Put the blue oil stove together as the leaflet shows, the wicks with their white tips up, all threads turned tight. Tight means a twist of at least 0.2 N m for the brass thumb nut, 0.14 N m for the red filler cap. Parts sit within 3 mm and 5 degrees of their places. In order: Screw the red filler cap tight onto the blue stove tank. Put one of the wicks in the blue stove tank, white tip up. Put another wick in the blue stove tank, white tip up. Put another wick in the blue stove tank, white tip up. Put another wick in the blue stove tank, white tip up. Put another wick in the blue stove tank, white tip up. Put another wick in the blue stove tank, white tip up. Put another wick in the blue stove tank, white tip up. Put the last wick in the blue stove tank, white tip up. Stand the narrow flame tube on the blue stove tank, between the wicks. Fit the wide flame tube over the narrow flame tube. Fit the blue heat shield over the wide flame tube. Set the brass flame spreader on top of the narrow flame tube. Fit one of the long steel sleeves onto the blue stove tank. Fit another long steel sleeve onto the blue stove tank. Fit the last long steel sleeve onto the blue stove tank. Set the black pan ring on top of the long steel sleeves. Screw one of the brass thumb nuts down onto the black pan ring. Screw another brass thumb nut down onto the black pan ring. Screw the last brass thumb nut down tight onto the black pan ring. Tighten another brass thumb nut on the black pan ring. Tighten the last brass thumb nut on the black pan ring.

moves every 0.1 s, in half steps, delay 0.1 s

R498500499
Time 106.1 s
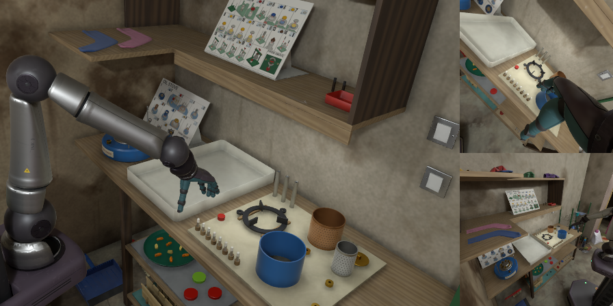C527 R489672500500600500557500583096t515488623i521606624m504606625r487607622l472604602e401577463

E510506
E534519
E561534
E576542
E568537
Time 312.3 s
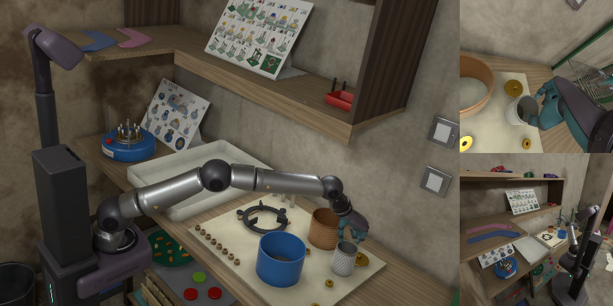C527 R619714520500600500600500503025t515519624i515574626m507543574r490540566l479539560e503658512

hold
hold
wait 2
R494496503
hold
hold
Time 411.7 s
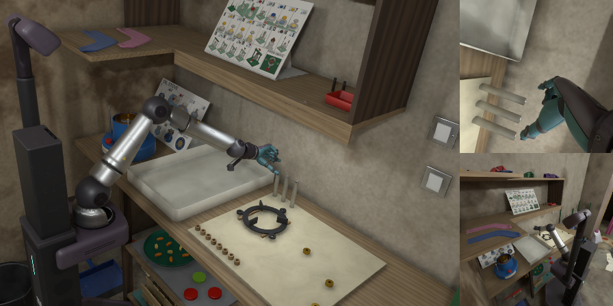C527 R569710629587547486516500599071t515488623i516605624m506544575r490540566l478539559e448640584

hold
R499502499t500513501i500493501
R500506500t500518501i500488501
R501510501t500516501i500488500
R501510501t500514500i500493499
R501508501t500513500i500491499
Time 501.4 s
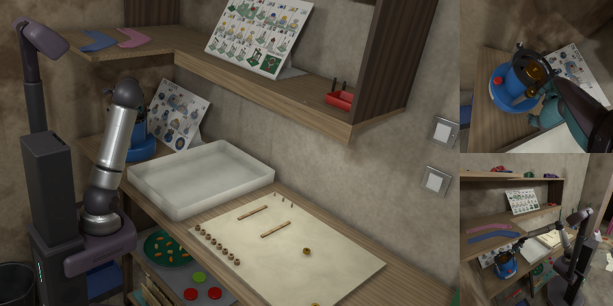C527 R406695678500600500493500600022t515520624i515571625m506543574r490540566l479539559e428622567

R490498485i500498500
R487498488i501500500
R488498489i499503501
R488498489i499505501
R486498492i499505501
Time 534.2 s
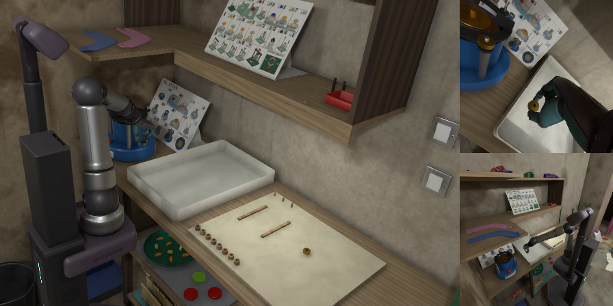C527 R422707655501600500565500576011t516528624i516564626m507545562r490543556l478541551e402616553

R385468568501482501500
R383466566500484500500
R384466566500484500500
R384464566501486501500t500512497
R385464565501486501500
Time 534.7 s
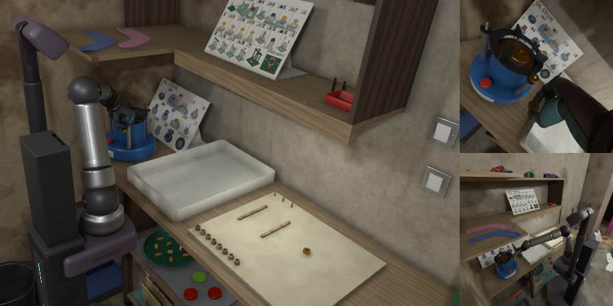C527 R397700671501600500555500583011t516528624i516564626m507545562r490543556l478541551e395620562

R386464566501486501500
R389464566500486500500
R403466563500490500500
R421470552500492500500
R453480533
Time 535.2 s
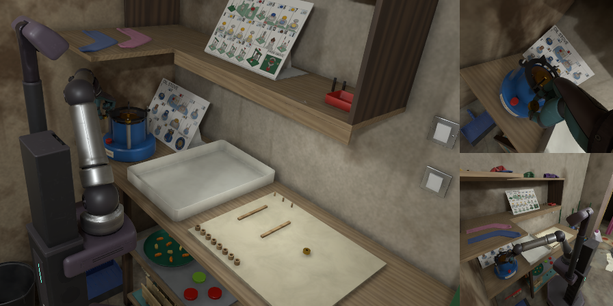C527 R373692685501600500547500588011t515528624i516564626m507545562r490543556l478541551e387628575

R479490513501496501500
hold
hold
hold
Rt502512497i501488496
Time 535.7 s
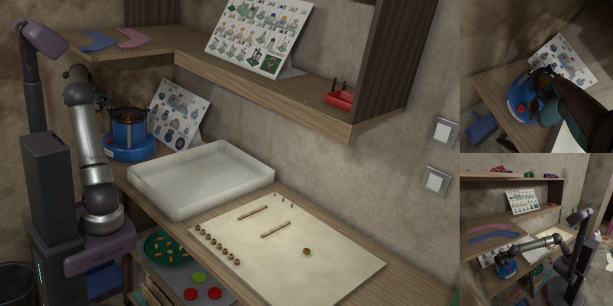C527 R367690690500600500545500590011t515528624i516564626m507545562r490543556l478541551e385631579

hold
hold
R501498496
R503498494
hold
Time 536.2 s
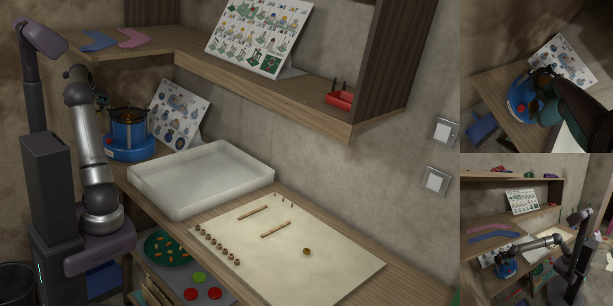C527 R367690690500600500545500590011t515528624i515564625m507545562r490543556l478541551e385631579

hold
hold
hold
B500508500
B499522500
B498536500
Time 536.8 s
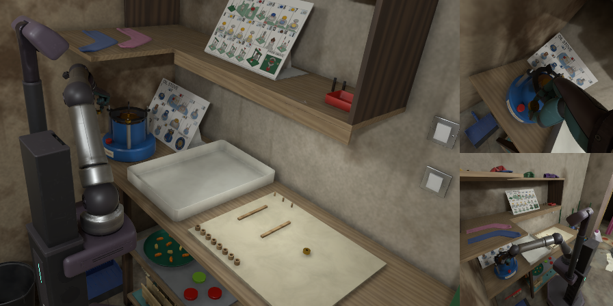C527 R367690689500600500545500590011t515528624i515564625m507545562r490543556l478541551e384631579

B498543501
B498540501
B498529500
B499512500
hold
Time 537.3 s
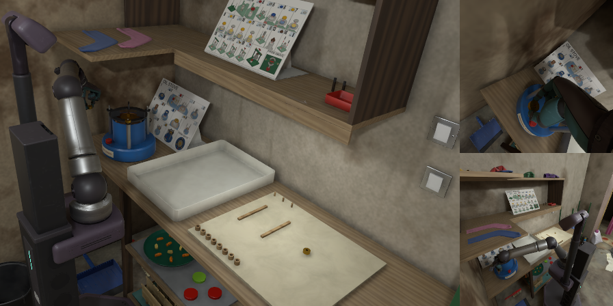C527 R352691704500600500544500590011t515528624i515564625m507545562r490543556l478541551e371631593

hold
hold
hold
hold
hold
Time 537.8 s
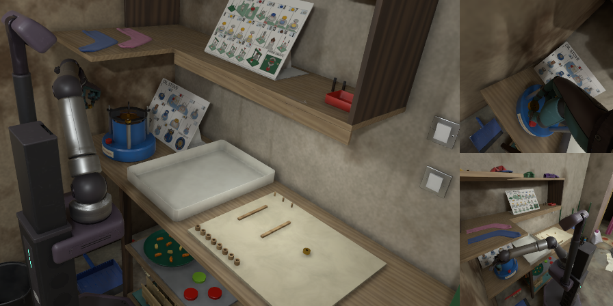C527 R353690703500600500544500590011t515528624i515564625m507545562r490543556l478541551e371631593

hold
R519496515
R538492533
R563488556
R577486570
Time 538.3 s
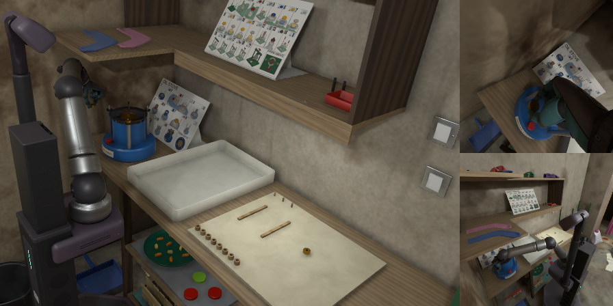C527 R356690707500600500544500590011t515528624i515564625m507545562r490543556l478541551e371632595

R582486571
R573488563
R549500541
R525514520
R509516505
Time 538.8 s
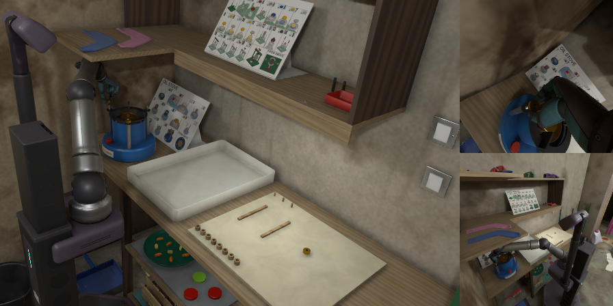C527 R371688720500600500544500590011t515528624i515564625m507545562r490543556l478541551e377639606

hold
hold
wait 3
R500500497
R500504497
R500508497
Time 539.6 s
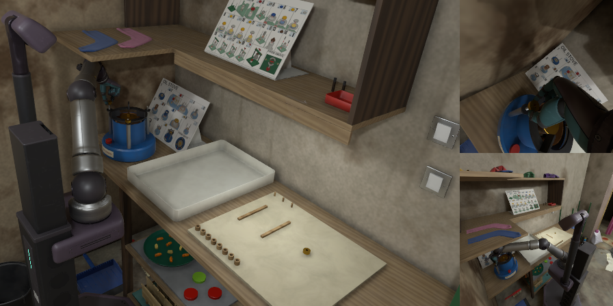C527 R371690721500600500544500590011t515528624i515564625m507545562r490543556l478541551e378639607

R500510497
R498510496
R500510494
R501510496
R500510497
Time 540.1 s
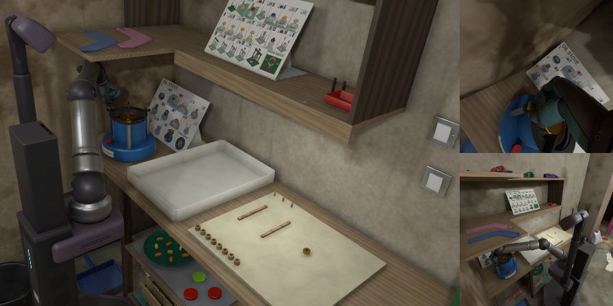C527 R371693721500600500544500590011t515528624i515564625m507545562r490543556l478541551e377639607

R500510497
R500510497
R500510497
R500508497
R500506497
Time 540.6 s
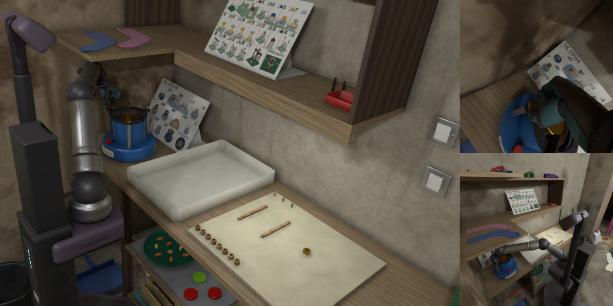C527 R371695721500600500544500590011t515528624i515564625m507545562r490543556l478541551e377640607

hold
R500502497
R500498497
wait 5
Rt501509498i501491498
R498498493t500503499i500497499
R497496489t500499500i500501500
R495494485t500497500i500503500
R494494483t500494500i500504500
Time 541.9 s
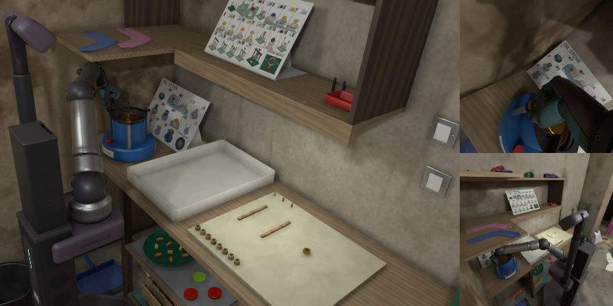C527 R371696721500600500544500590013t515528624i515566626m507545562r490543556l478541551e377639607

R494494480t500493500i500506499m500499505r500500503l500500503
R498494482i500504499m500499506r500499504l500499503
R504496484i501502499m499500507r500498507l501498506
R508496486m499500506r500499504l500499503
R508498486i500497500m500500505r500501503l500500502
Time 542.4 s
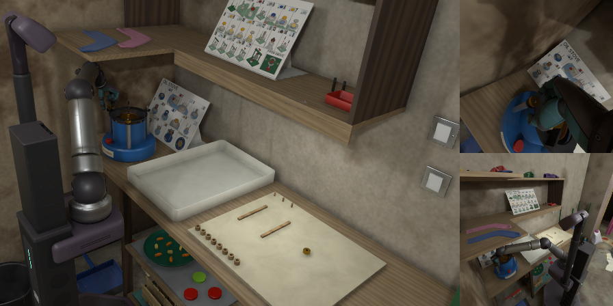C527 R370695718500600500544500590025t515521624i515577625m506544569r490541560l478540555e377637604

R508498483i500496500r500500502l500500502
R505498483i500494500m500500502r500500502
R505498483i500493500
R501498482i500492499r500500501l501500501
R498498482i501492499r500499501
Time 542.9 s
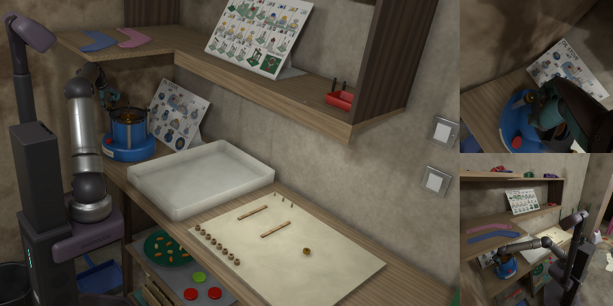C527 R372695715500600500544500590026t515520624i515578626m506544574r490541564l478540558e378634601

R495498482i501492499l501500501
R494498483r500499501
R490498485i501493499
R487498485i501494500
R484498488
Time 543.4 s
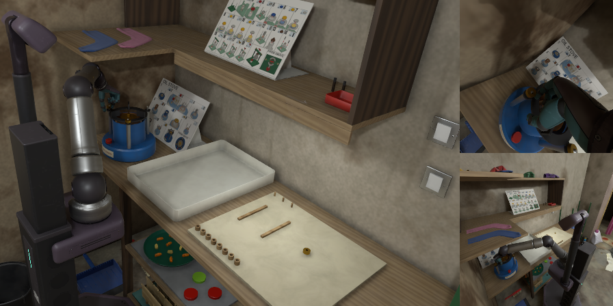C527 R372695712500600500545500589023t515520624i515573625m506544574r490540566l479540559e378633599

R483498489
R483498492
R481498494i500499500
R481498496i500501500
R484498499i500503500
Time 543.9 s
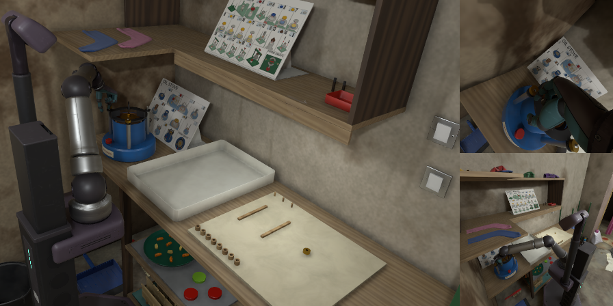C527 R369695710500600500545500590021t515520624i516568625m506544574r490540566l479540559e376632598

R486498500i499504500
R486500503i499504500
R487500505i499504500
R488500507i500505500
R490500510i500505501
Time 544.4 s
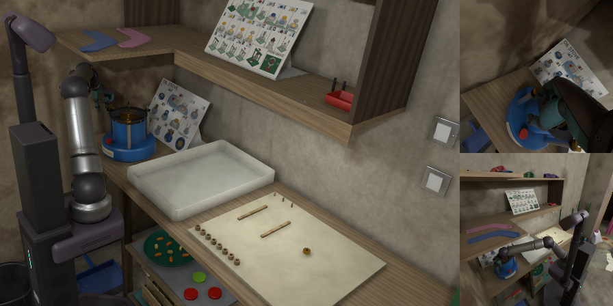C527 R366695711500600500545500590022t515520624i515570625m506544574r490540566l479540559e375633598

R492500512i500506501
R495500511
R499500513i500506501
R502500513
R505500513i500506501
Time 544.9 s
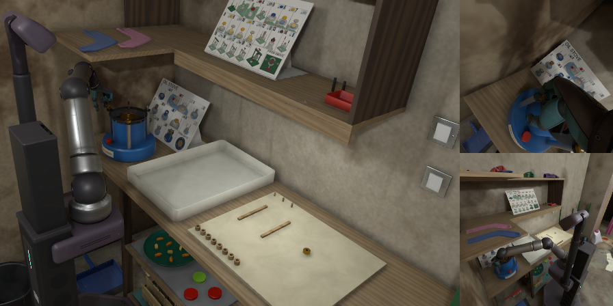C527 R364695713500600500544500590022t515520624i515572625m506544574r490540566l479540559e374635601

R506500514
R510498512i499506500
R512498511
R515498511
R516498509i498504500
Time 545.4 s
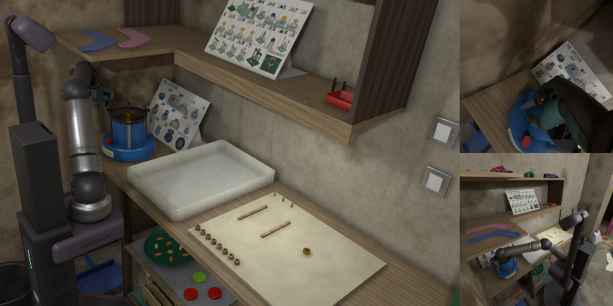C527 R364695716500600500544500590024t515520624i516575626m506544574r490540566l479540559e374637603

R517498505i498503500
R520498502i498502500
R520498499i499501500
R521498498i499499500
R518498495i499498500
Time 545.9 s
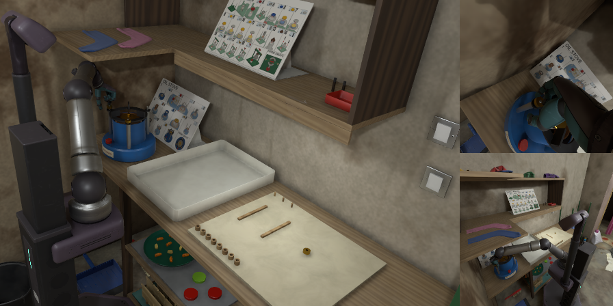C527 R367695718500600500544500590026t515520624i515578626m506544574r490540566l479540559e376638605

R518498492i499497499
R517498491i499495499
R517498488
R515498487i500493500
R512498484
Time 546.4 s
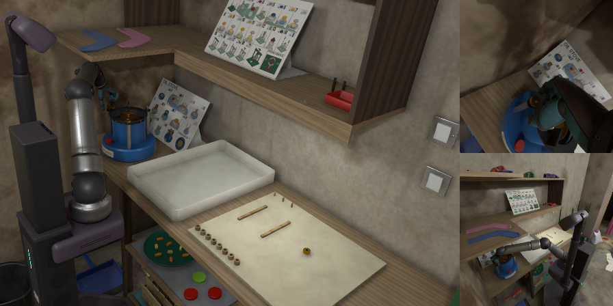C527 R370695718500600500544500590026t515520624i514578625m506544574r490540566l479540559e377637604

R511498483i500492499
R508498483i501491499
R504498481i501491499
R501498482i501491499
R498498482i501491499
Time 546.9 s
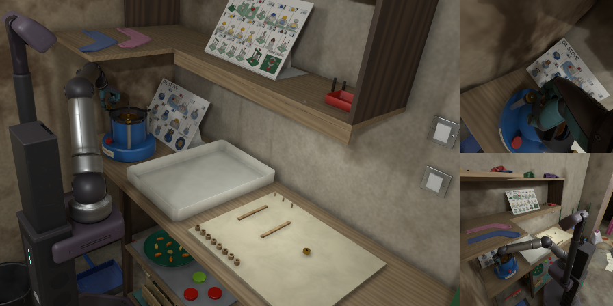C527 R372695715500600500544500590025t515520624i514576625m506544574r490540566l479540559e378634601

R495498482
R492498482
R490498485
R487496485i501495499
R487498488i501497500
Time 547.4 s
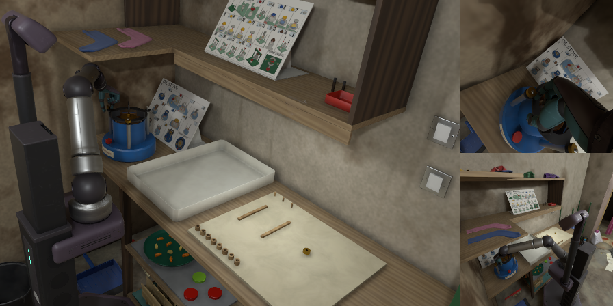C527 R372695712500600500545500589022t515520624i514571625m506544574r490540566l479540559e377632599

R484498491
R487498493i501502500
R486498495i500504500
R484498496
R484498499i500505501
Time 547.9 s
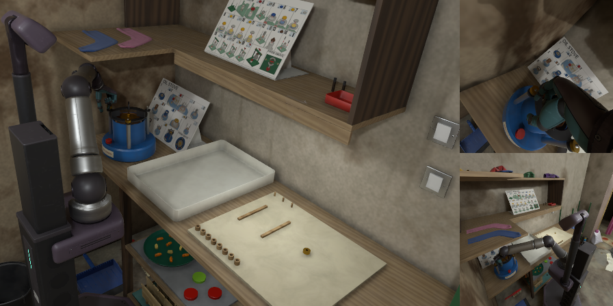C527 R369695710500600500545500590021t515520624i516569625m506544574r490540566l479540559e376632598

R485500502i500505501
R485500505i500505501
R486500506i500505501
R489500509i500505501
R493500510i500506500
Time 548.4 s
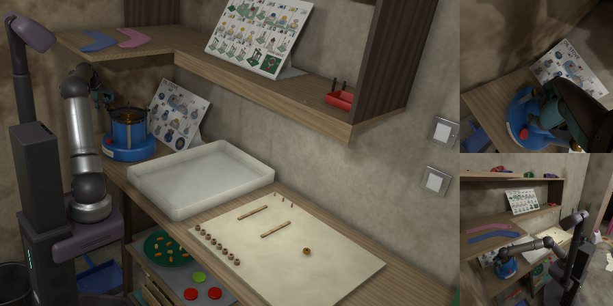C527 R366695711500600500545500590022t515520624i515571625m506544574r490540566l479540559e375633599

R495500511i500506500
R496500513
R499500513i499506501
R503500514
R506498514i499506501
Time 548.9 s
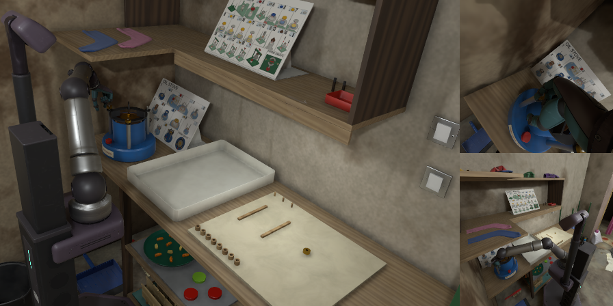C527 R363695714500600500544500590023t515520624i516572625m506544574r490540566l479540559e374635601

R509500514
R512500511
R513500509i499504500
R514498508
R517498508
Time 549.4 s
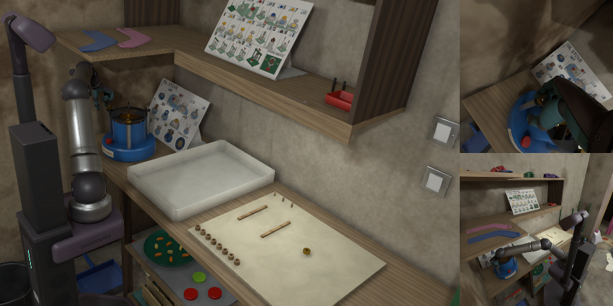C527 R364695717500600500544500590024t515520624i515574626m506544574r490540566l479540559e374637604

R520498505
R520498502i498502499
R520498499
R520498497i498500500
R520498494i499498500
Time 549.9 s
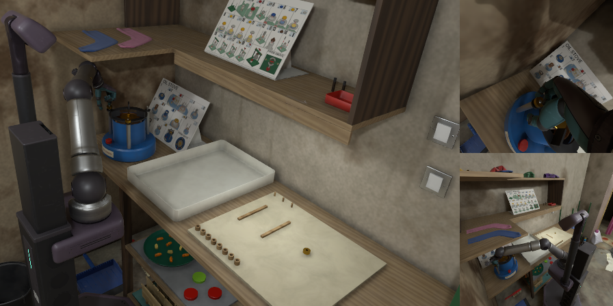C527 R367695718500600500544500590026t515520624i515578625m506544574r490540566l479540559e376638605

R518498492i499496500
R518498489i500495500
R517498488i500494500
R515498487i500493499
R512500484i500492499
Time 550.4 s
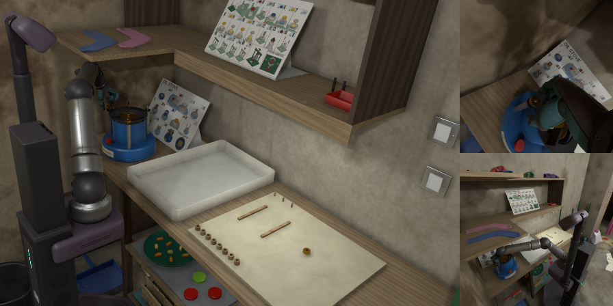C527 R370695717500600500544500590026t515520624i514578626m506544574r490540566l479540559e377636604

R509500484i501491499
R506498481
R504498481i501491499
R499498480i501491499
R496498480i501491499
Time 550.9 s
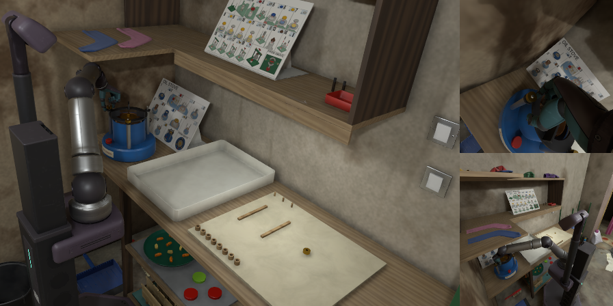C527 R372695715500600500544500590025t515520624i514576625m506544574r490540566l479540559e378634601

R495498482
R491498483
R490498485
R488498486i501495499
R487498488i501496499
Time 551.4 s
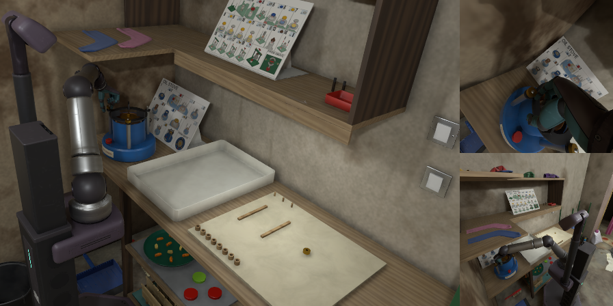C527 R372695712500600500545500589022t515520624i515571625m506544574r490540566l479540559e377632599

R484498491i501498500
R486498495i500502501
R487498496i500505501
R487498496i499505500
R484500499i499506500
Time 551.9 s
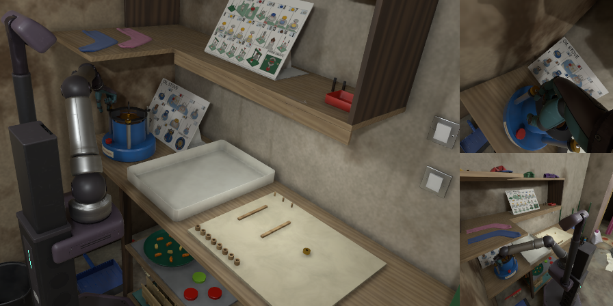C527 R369695710500600500544500590021t515520624i515569625m506544574r490540566l479540559e376632598

R483500503
R485500505i500505501
R488500507i500506501
R490500507
R493500510i500506501
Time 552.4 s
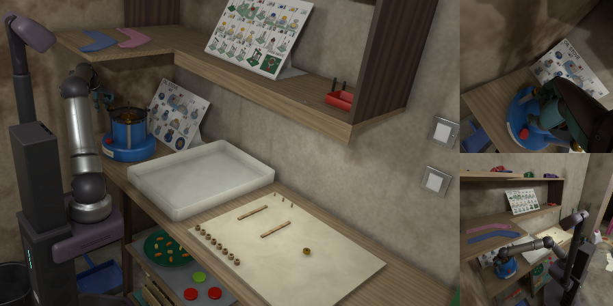C527 R365695711500600500545500590022t515520624i515571625m506544574r490540566l479540559e375633599

R495500511
R496500513i500506501
R500500514
R505500515
R506500514i500506500
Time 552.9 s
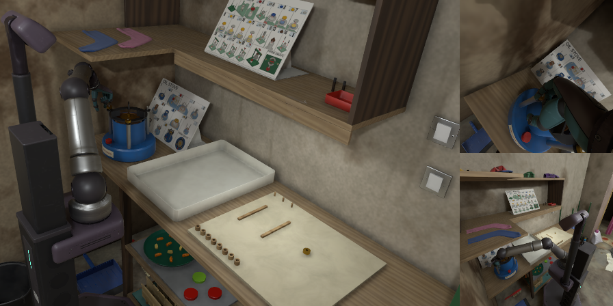C527 R363695714500600500544500590023t515520624i515573626m506544574r490540566l479540559e374635601

R510500512
R512498511i499505500
R513498509
R514498508i498503500
R516498507i498502500
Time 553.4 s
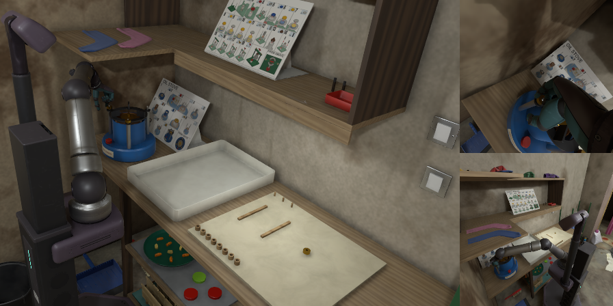C527 R364696717500600500544500590025t515520624i516575626m506544574r490540566l479540559e375637604

R519498504
R520498502i499501500
R521498498
R520498497i499499500
R520498494i499498499
